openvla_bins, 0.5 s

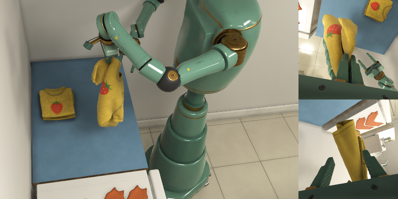R -118 -153 1845, -27 93 -26, 96 25 -11, 60. L -166 -162 1508, -10 51 85, -31 -83 46, 3. Base. Camera 1620, 10 -67 -73

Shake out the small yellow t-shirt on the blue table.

128 128 128 128 128 128 140 127 130 126 122 154 173 0 128 128 128
